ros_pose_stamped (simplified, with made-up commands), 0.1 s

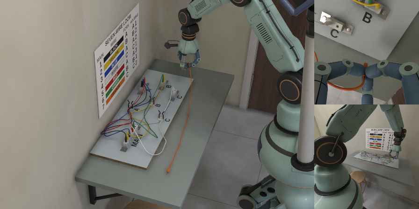R 454 -258 113, 0 0 -100, -6 -100 0, 3, tips 0 -11 132, 7 3 130, -7 6 133. Base. Camera -15 1445 1254, 26 -75 -61, -94 -35 2
pose: {position: {x: 0.4542, y: -0.2582, z: 0.1129}, orientation: {x: -1.000, y: 0.030, z: -0.001, w: 0.001}}
gripper: {position: 0.0025}
thumb: {thumb_x: 0.0000, thumb_y: -0.0114, thumb_z: 0.1321}
index: {index_x: 0.0066, index_y: 0.0033, index_z: 0.1301}
middle: {middle_x: -0.0070, middle_y: 0.0057, middle_z: 0.1327}
base: {forward: 0.0000, left: 0.0000, turn_left: 0.000}

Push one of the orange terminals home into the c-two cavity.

pose: {position: {x: 0.4669, y: -0.2181, z: 0.1159}, orientation: {x: -0.982, y: 0.191, z: 0.003, w: 0.002}}
gripper: {position: 0.0000}
thumb: {thumb_x: 0.0000, thumb_y: -0.0034, thumb_z: 0.1271}
index: {index_x: -0.0014, index_y: -0.0007, index_z: 0.1251}
middle: {middle_x: 0.0040, middle_y: -0.0023, middle_z: 0.1237}
base: {forward: 0.0000, left: -0.0001, turn_left: 0.000}
